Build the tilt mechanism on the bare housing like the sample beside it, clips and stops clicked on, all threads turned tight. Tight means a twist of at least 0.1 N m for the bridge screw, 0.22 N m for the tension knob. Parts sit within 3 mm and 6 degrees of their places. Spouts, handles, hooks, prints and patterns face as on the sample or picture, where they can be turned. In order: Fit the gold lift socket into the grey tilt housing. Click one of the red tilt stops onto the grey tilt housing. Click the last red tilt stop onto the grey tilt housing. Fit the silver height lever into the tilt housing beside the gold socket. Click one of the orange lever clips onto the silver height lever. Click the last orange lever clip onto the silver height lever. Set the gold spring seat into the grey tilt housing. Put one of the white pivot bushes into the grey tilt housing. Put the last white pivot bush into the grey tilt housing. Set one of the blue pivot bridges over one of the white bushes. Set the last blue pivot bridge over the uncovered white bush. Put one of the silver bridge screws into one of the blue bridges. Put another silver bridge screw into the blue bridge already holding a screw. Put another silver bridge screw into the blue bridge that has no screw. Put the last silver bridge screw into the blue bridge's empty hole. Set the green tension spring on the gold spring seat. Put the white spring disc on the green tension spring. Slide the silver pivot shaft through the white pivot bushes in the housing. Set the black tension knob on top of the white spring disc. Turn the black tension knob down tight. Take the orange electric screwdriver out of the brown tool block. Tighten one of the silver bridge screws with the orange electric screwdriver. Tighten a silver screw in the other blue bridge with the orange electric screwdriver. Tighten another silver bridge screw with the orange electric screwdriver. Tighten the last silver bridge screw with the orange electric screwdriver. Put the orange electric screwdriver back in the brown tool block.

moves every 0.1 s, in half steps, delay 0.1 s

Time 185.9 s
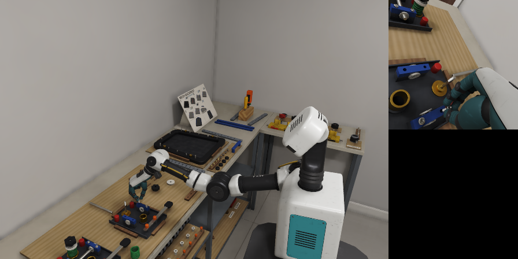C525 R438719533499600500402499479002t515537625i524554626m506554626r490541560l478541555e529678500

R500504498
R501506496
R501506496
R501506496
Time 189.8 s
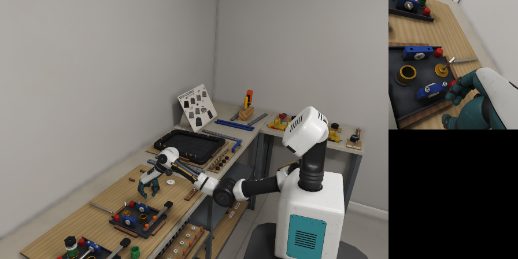C525 R452720542500600500402500480022t515528624i524565626m506565625r490540566l479539559e537688504

R600508560
R599508560
R600508560
R600508560500500500500
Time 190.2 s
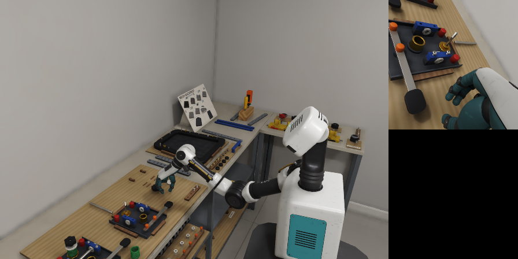C525 R471722554500600500402500479022t515528624i524565626m506565625r490540566l479539559e551698514

R600508560
R600508560
R595508557
R588514552500498500500
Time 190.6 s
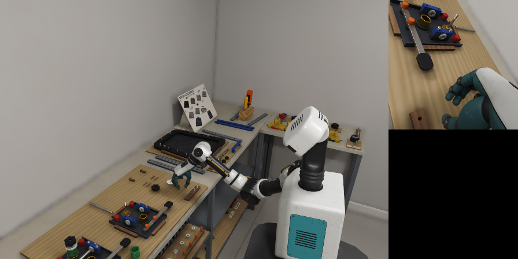C525 R490724566500600500402500479022t515528624i524565626m506565625r490540566l479539559e570702526

R571516542
R550518528
R526512513
R511506504
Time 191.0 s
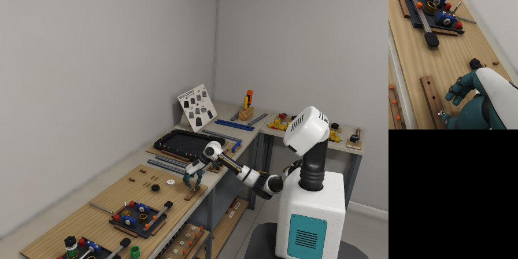C525 R502728574500600500402500479022t515528624i524565626m506565625r490540566l479539559e585700533

hold
hold
R503504496t500503500i500495500m500497500
R503512494t500505500i500494500m500495500
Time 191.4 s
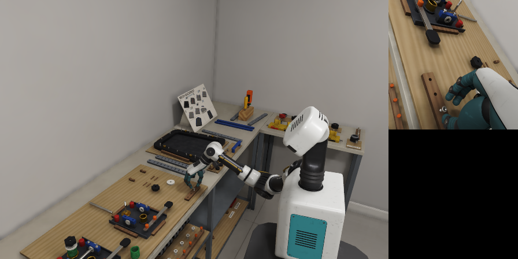C525 R503729574500600500402500479021t515528624i524565626m506565625r490540566l479539559e587700534

R503516494i500494500
R503514494t500504500i500493499m500495500
R503508496t500504500i500494500m500495500
Rt500504500i500494500m500495500
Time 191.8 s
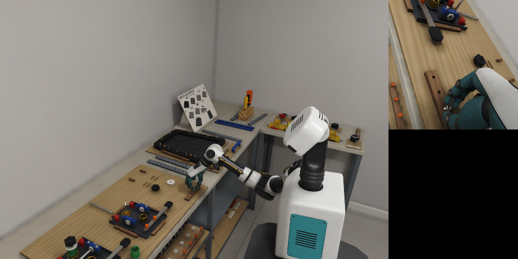C525 R503732574500600500402500479009t515534624i524556625m506559625r490540566l479539559e587701533

Rt500504500i500495500m500495500
Rt500501500i499498500m500499500
Rt500505498i499497498m500498498r500500499l500500499
Rr500500497l500500497
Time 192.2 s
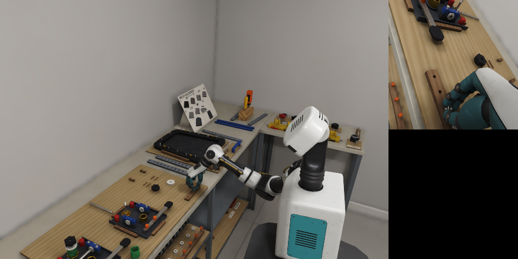C525 R503733574500600500402500479004t515535625i524552626m506555626r490540566l479539559e587701533

Rt501507498i499497499m500496499
Rt501505499r500500497
Rl500501498
Rr500501498
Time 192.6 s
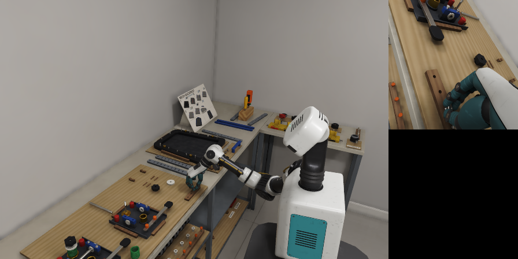C525 R503733574500600500402500479002t515537624i524552626m506555626r490540563l479539557e587701533

R500494498t500505499i500497499
R500490498
hold
hold
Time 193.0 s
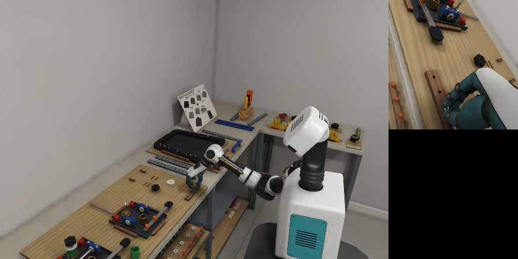C525 R503732574500600500402500479002t515536625i524551626m506555626r491541561l479540555e587701533

hold
R501482496
R497468493
R477458473
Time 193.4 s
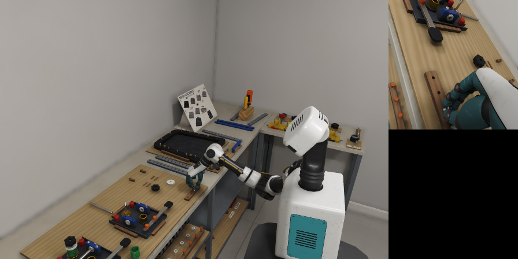C525 R503730574500600500402500479002t515536625i524551626m506555626r491541561l479540555e587701533

R453460448
R429468425
R417474413
R414480408t500506498r499501499l500500499
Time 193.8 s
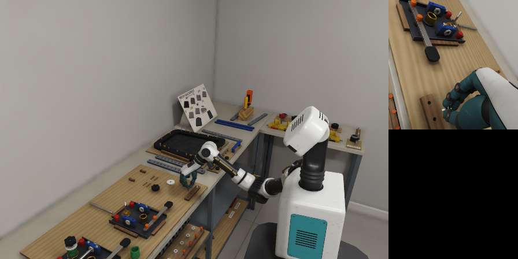C525 R493724564500600500402500479002t515536625i524551626m506555626r491541561l479540555e579703529

R414484408m500496498
R414484408
R412486408
R412484408
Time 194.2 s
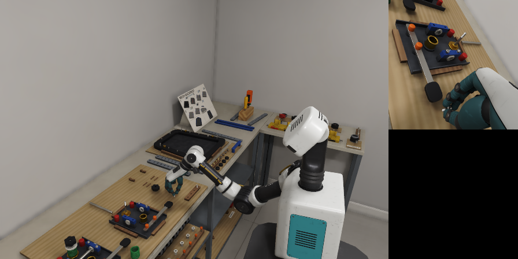C525 R476721546500600500402500479002t515537624i524551626m507555626r490542560l478540554e561705515

R412486408
R412484408
R414486408500502500500
R412484408
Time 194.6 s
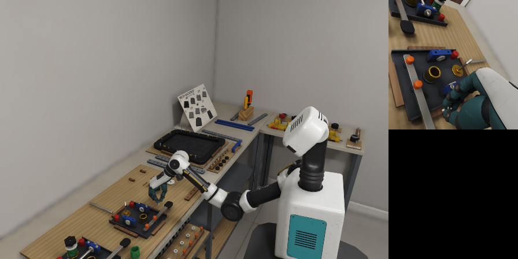C525 R459719529500600500402500479002t515537624i524551626m507555626r490542560l478540554e545702499

R414486408
R417488413
R427494423
R446500443
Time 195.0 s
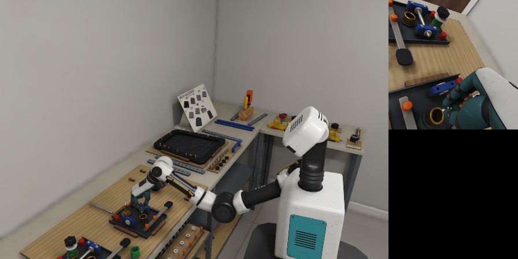C525 R442718512501600500402500479002t515537624i524551626m507555626r490542560l478540554e534693486

R468506463
R487506483
hold
hold
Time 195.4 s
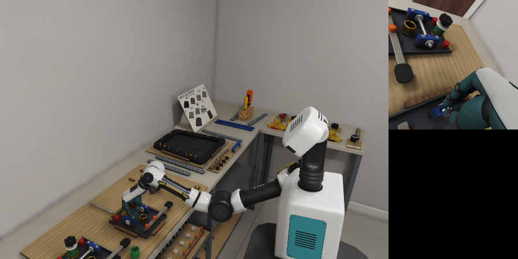C525 R436719506500600500402500479002t515537624i524551626m507555626r490542560l478540554e530688482

hold
R501500494504500501500
R499504494508500502500
R500506492510498502500
R499506494507500503500
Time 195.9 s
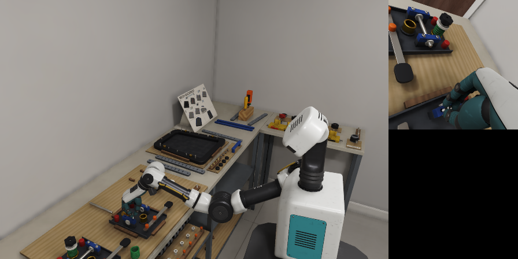C525 R436719506500600501402500479002t515537624i524551626m507555626r490542560l478540554e530688481

R499506496
R500506498502500500500
hold
hold
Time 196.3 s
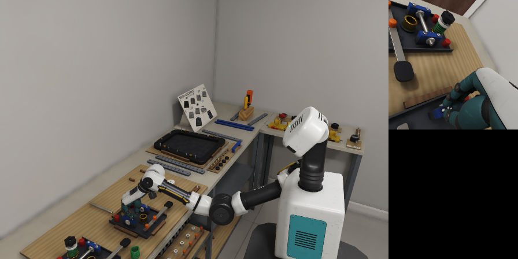C525 R436721505498600505402499479002t515537624i524551626m507555626r490542560l478540554e530689479

hold
R503498496
R503502496
R503506496
R500508498
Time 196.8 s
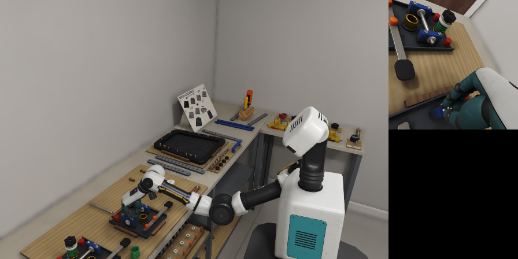C525 R436722505499600505402500479002t515537624i524551626m507555626r490542560l478540554e531690479

R500508498
R500508498
R501506496
hold
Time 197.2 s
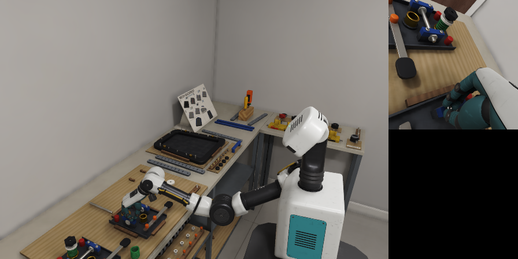C525 R436725505499600505402500479002t515536624i524551626m507555626r490542560l478540554e531690479

Rt501506498i499499500
R500496498
hold
Rt500505499m499498499
Rt500502500i500499500m500499500
Rt500499500i500501500m500501500
Rt500497500i500503500m501504500
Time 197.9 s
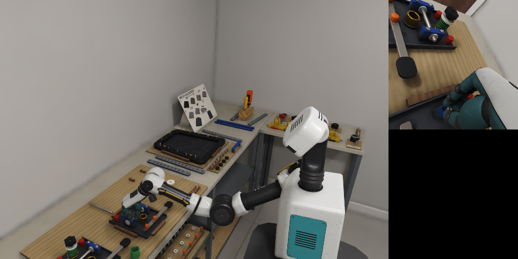C525 R436725505499600505402500479003t515535625i524552626m506554625r490542560l478540554e531690479

Rt500495500i500505500m500506500
Rt500491499i500517499m500510500r500500502l500500502
R502496498t500494500i501520499l501499504
Rt500499500i501516499m500504500
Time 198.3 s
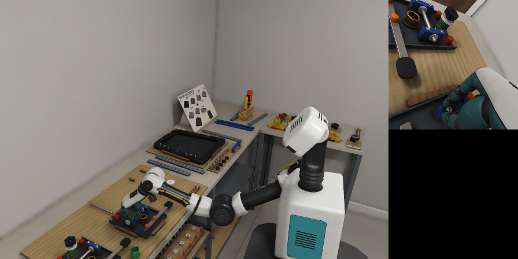C525 R436725505499600505402500479013t515530625i523556627m507561626r490542561l478540555e531690479

Ri500503499r500500502l501499503
Ri500496500r500500502
R502494498r500500502
R504486501l500500501
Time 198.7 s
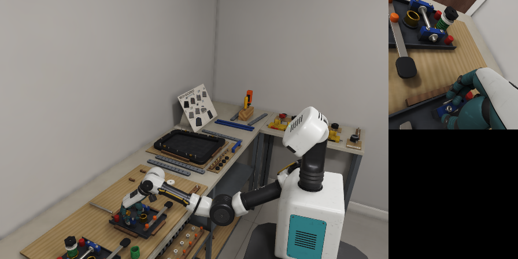C525 R436725505499600505402500479023t515528625i524567625m507565626r490541564l479539559e531690479

R511476508r500499501
R531470530
R553472553498500500500r500499501
R573484575
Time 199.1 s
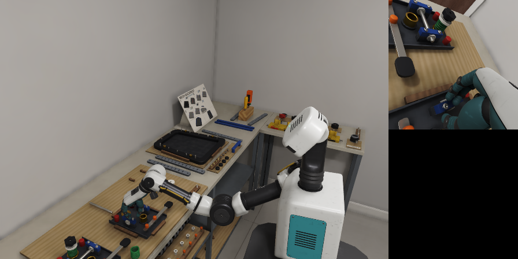C525 R438722507499600505402500479021t515529625i524565625m507565626r490541565l479539560e532691480

R580494583
R585502588
R583502587498500500500
R585504586
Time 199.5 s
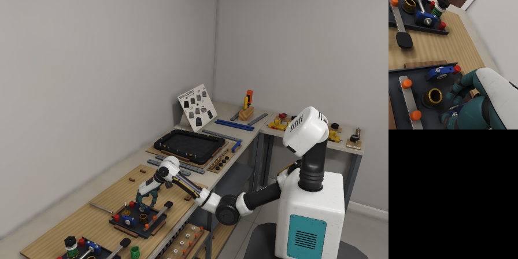C525 R450720521498600505402499479021t515529625i524565625m507565626r490540566l479539560e540699490

R583504585498500500500
R583504587498500498500
R585504588
R585504588498500498500
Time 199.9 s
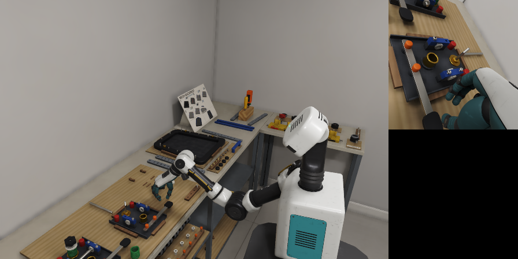C525 R466721538498600503402499479021t515529625i524565625m507565626r490540566l479539560e552705505

R585504588498500500500
R583502587498500500500
R583504587498500500500
R581504585498500500500
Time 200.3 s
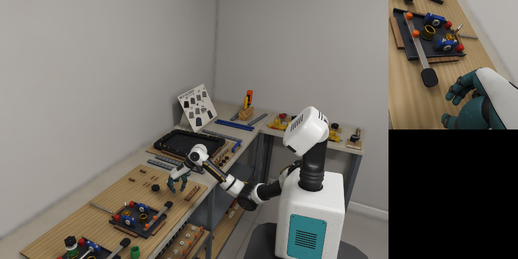C525 R485723558499600502402500479021t515529625i524565625m507565626r490540566l479539560e567704521

R583506585498500500500
R578510580498500500500
R568516570
R548520548
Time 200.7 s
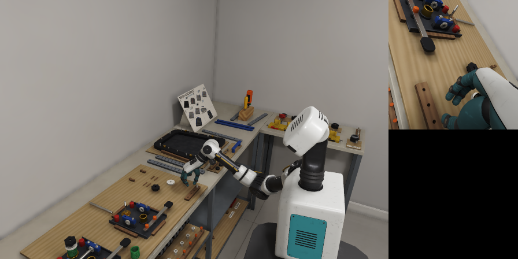C525 R500725574500600501402500479021t515529625i524565625m507565626r490540566l479539560e583699534

R528520526
R511512508500500500500
hold
hold
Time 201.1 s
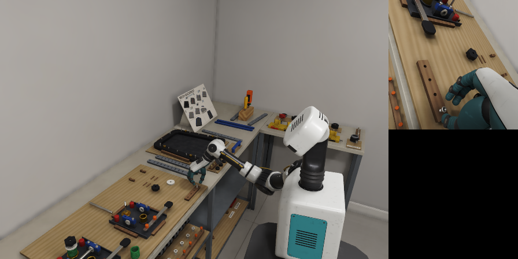C525 R507729581500600500402500479021t515529625i524565625m507565626r490540566l479539560e588697537

hold
R503502494t500506500i500495500m500494500
R505510493
R505514493t500506500i500495500m500494500
